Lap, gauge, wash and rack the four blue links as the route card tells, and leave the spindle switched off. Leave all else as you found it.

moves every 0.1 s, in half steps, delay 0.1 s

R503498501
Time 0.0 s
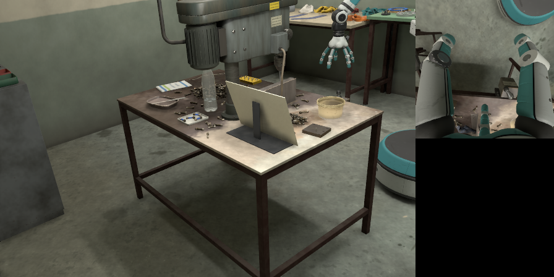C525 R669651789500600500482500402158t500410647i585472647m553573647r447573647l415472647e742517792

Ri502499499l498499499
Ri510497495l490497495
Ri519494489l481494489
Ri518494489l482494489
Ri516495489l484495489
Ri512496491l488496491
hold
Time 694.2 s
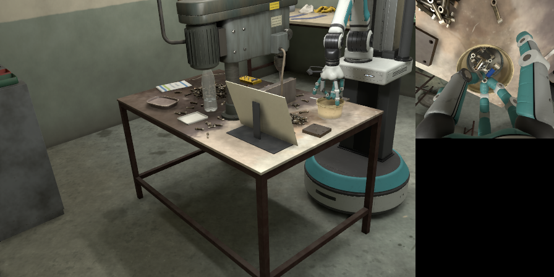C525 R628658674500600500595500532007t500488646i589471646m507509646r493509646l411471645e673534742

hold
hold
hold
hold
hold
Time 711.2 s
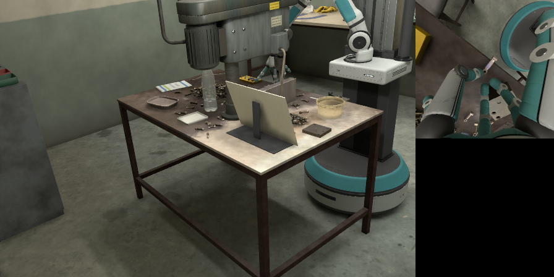C525 R586673804505600504537501407021t500481647i613463629m511515647r489515647l387463629e651538780

R504514507500498500500
R504522507
R504526505500498500500
R503522503
R503514501
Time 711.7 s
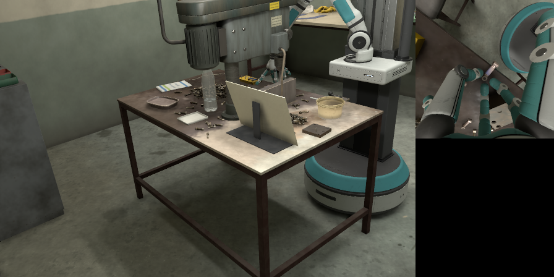C525 R586677805506600504538501407021t500481647i613463629m511515647r489515647l387463629e648540781

hold
hold
Rt500503500m498497500r501499501
Rt500505500m497496500r502498501
Rm497496500r502497501
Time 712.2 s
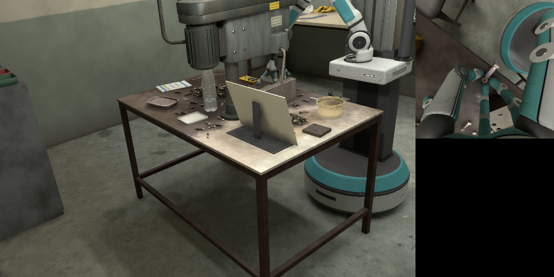C525 R586679805505600504538501408018t500483647i613463629m510514647r490513646l387463629e647540781

Rt500505500m497496500r502497501
Rt500505500m497496500r502497501
Rt500503500m497496500r503497501
Rt500502498m498498498r501499499
Rt500506496i497501503m496495496r503496497l502501502
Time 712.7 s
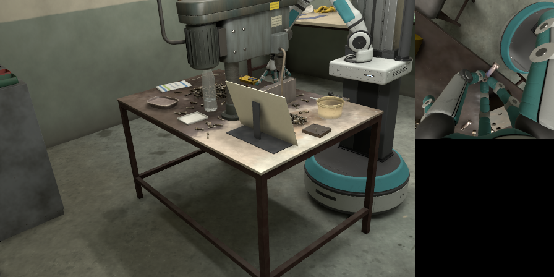C525 R586678805505600504538501408008t500487648i613463629m507510648r493509647l387463629e648540781

Rt500511493i494502505m494493494r505494495l505502505
Rt500511493i494502505r505494495l507503506
Rt500511494i494502505m494492495r505493495l507502506
Ri494502505m495492495l506502505
Ri494502504l506502505
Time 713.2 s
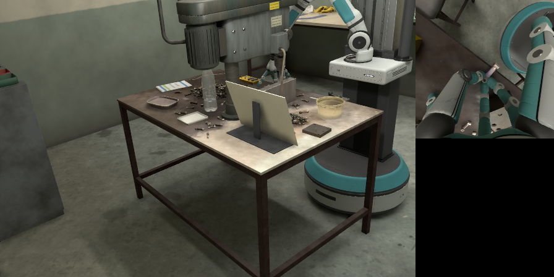C525 R586679805505600504538501408006t500488646i606465635m506509646r493508646l394466636e647540782

Ri494502504
Ri494502504
Ri494502504
Ri493502504
Ri493502504
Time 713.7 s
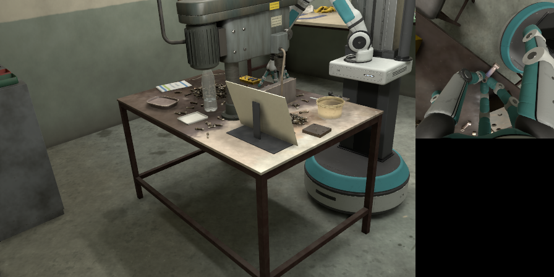C525 R586679805505600504538501408006t500488646i597468641m506509646r493509646l399467640e647540782

Ri494502503
hold
hold
hold
hold
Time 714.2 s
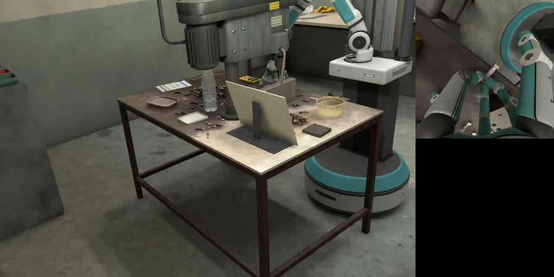C525 R586679805505600504538501408006t500488646i590470644m506509646r493509646l400468640e647540781

R502478499
R504456499
R508458493500494500500
R517472482498488501500
R529470467496478501500
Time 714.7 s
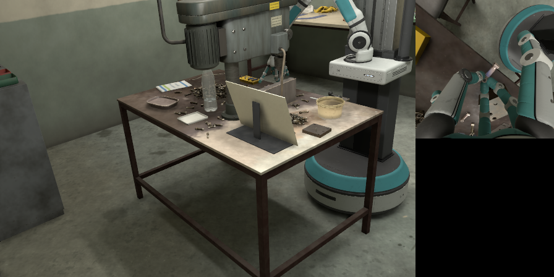C525 R588672804505600504541501409006t500488646i590470645m506509646r493509646l400468640e652538780

R543460454497466503500
R555450439497456503500
R560444429496446501500
R561444424496438499500
R561446420496436499500
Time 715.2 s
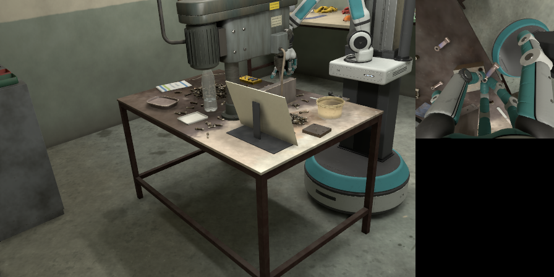C525 R599661791502600502569500428006t500488646i590471645m506509646r493509646l400468640e672530772

R558450417496436499500
R553456412496440499500
R546468406497448499500
R541478402497456499500
R535486397497462499500
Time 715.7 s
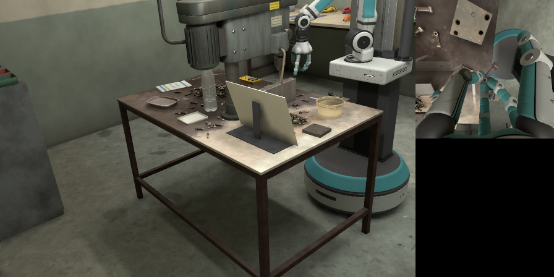C525 R616648764500600501598500481006t500488646i590471645m506509646r493509646l400468640e698529767

R531490392497466499500
R524494390497472497500
R518498390497476499500
R504504389496480499500
R494508388496484499500
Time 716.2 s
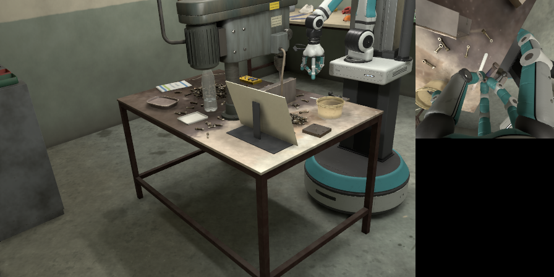C525 R623646735500600501600500510006t500488646i590471645m506509646r493509646l400468640e700529772

R485514389497490499500
R479516389497492499500
R477516388498494501500
R477516388498494501500
R477516388498494501500
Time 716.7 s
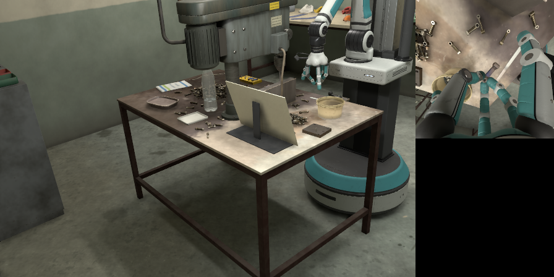C525 R619650704500600501598500519006t500488646i590471645m506509646r493509646l400468640e682529761

R477516388498492501500
R477516389498492501500
R477516389497494499500
R475518390497492499500
R475518390498490501500
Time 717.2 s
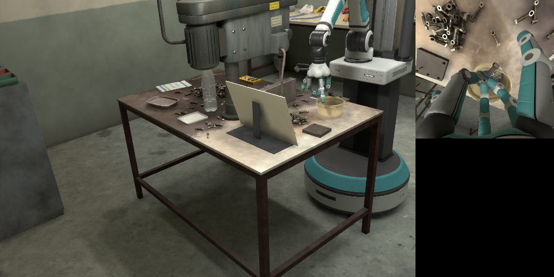C525 R613654676501600501597499526006t500488646i590471645m506509646r493509646l400468640e668535741

R475516390498488501500
R474516393498484501500
R472518393498482501500
R473520397498480501500
R477518408498482501500
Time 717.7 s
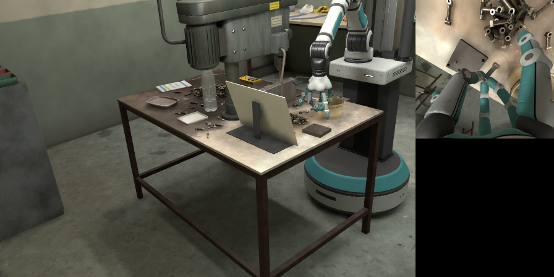C525 R605660643501600501591499541006t500488646i590471645m506509646r493509646l400468640e657550720

R480512422498484501500
R486506446496488501500
R491504467
R495500487498498501500
hold
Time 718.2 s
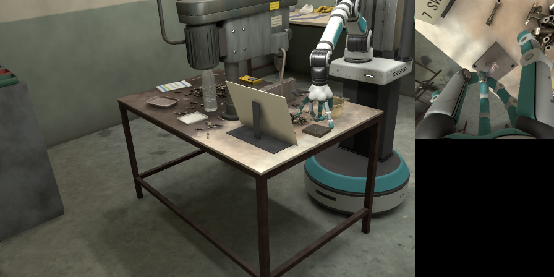C525 R602663626500600500586500551006t500488646i590471645m506509646r493509646l400468640e652563707

hold
hold
hold
hold
R498498505
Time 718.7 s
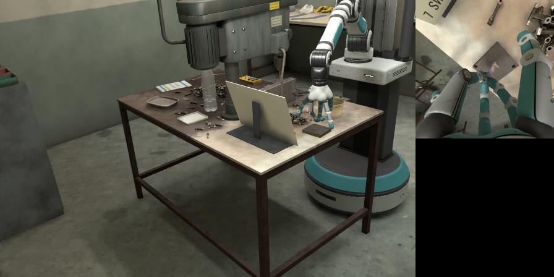C525 R601663626500600500586500551006t500488646i590471645m506509646r493509646l400468640e652564707

hold
hold
hold
hold
hold
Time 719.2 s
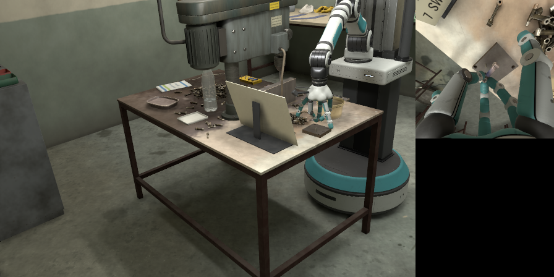C525 R601663626500600500586500551006t500488646i590471645m506509646r493509646l400468640e652564707

hold
hold
hold
hold
hold
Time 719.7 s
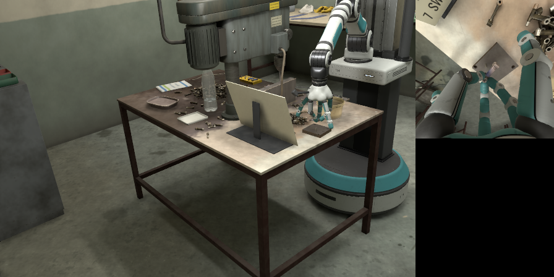C525 R601663626500600500586500551006t500488646i590471645m506509646r493509646l400468640e652564707

hold
hold
hold
hold
Ri499501501m496492495r504493496
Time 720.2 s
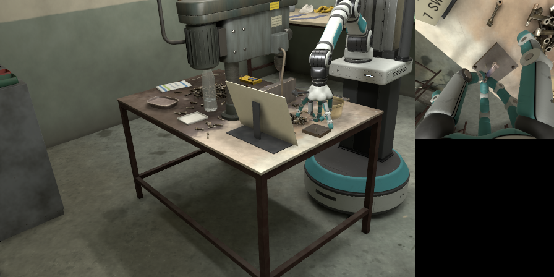C525 R601663626500600500586500551006t500488646i590471645m506509646r493509646l400468640e652564707

hold
hold
hold
hold
hold
